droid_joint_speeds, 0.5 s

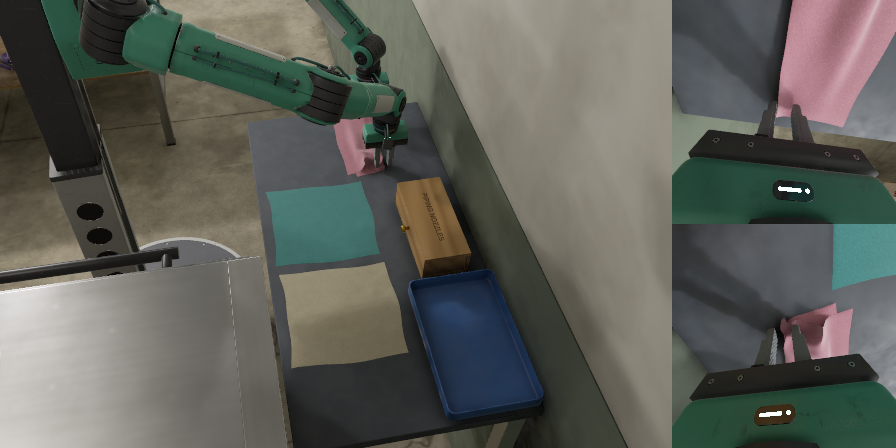R joints 68 16 -113 59 -95 55 -37, 662 -132 879, -1 1 -100, -100 8 1, 22. L joints 69 8 -115 51 88 -55 -46, 678 75 882, 1 1 -100, -100 9 -1, 22. Torso joints 899. Base. Camera 217 -1376 2126, 16 64 -75, 97 -25 0

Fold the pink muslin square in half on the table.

[0.00, -0.01, 0.00, -0.01, 0.00, 0.00, 0.00, 0.80, 0.00, -0.01, 0.01, -0.02, 0.00, 0.00, -0.01, 0.80, 0.000, 0.000, 0.000, 0.000]
